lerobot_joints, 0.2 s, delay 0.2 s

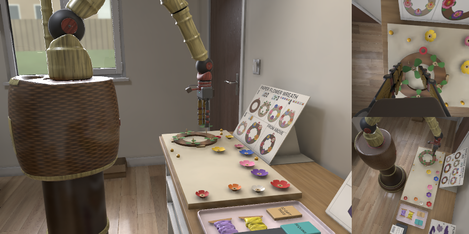R joints -5 41 35 76 0 28 13, 642 53 94, 0 0 -100, -14 -99 0, 48. Torso joints 406. Base. Camera -34 -1180 445, 38 90 -22, 92 -39 -2
{"j1.pos": -4.9, "j2.pos": 41.2, "j3.pos": 34.8, "j4.pos": 75.6, "j5.pos": -0.4, "j6.pos": 28.0, "j7.pos": 13.4, "grip.pos": 36, "t1.pos": 406.3, "forward.pos": 0.0, "left.pos": 0.0, "turn_left.pos": 0.0}

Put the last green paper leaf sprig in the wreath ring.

{"j1.pos": -6.0, "j2.pos": 43.9, "j3.pos": 33.9, "j4.pos": 72.8, "j5.pos": 0.0, "j6.pos": 28.8, "j7.pos": 14.0, "grip.pos": 35, "t1.pos": 406.3, "forward.pos": -0.1, "left.pos": -0.2, "turn_left.pos": 0.0}
